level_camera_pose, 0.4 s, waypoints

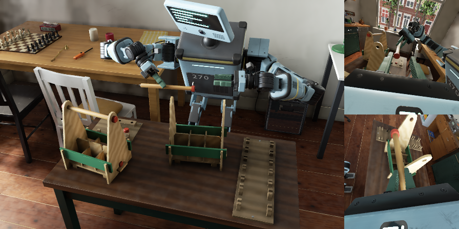R -56 711 1295, 62 61 -50, -15 -53 -83, 17. L 181 671 1263, -99 0 16, 16 0 99, 46. Base. Camera 1010, -1 56 83, 100 2 0
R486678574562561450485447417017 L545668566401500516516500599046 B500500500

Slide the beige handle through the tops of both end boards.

R501667574562559449487443419000 L545668566401500516516500599045
